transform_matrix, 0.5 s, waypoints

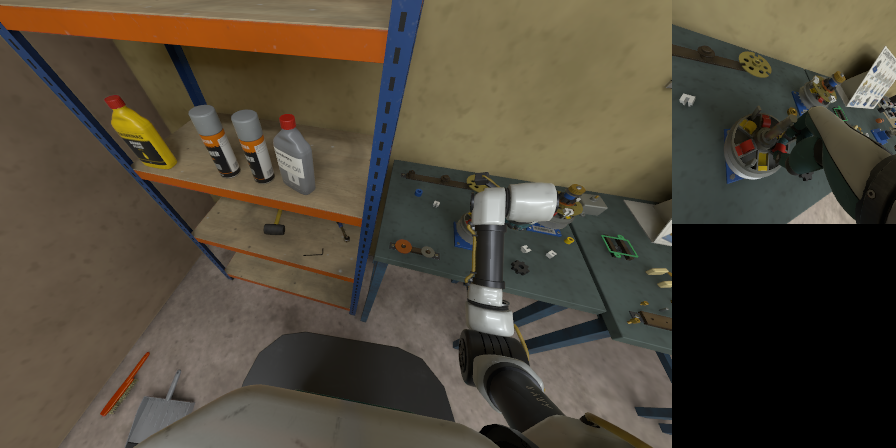R 525 -372 91, 4 3 -100, 71 -71 1, 2, tips 16 36 124, 16 60 125, 7 45 62, -10 43 56, -22 42 51. Base. Head 9 51. Camera 81 9 604, 60 10 -79, 15 -99 -1
matrix: 0.705 0.708 0.041 0.525 0.707 -0.706 0.029 -0.372 0.050 0.009 -0.999 0.091; gripper: 0.002; thumb: 0.016 0.036 0.124; index: 0.016 0.060 0.125; middle: 0.007 0.045 0.062; ring: -0.010 0.043 0.056; little: -0.022 0.042 0.051
base: 0.000 0.000 0.000
head: 0.154 0.885

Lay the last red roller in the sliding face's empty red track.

matrix: 0.173 0.984 0.028 0.540 0.983 -0.175 0.053 -0.383 0.057 0.018 -0.998 0.092; gripper: 0.000; thumb: 0.017 0.046 0.121; index: 0.017 0.050 0.122; middle: 0.007 0.045 0.063
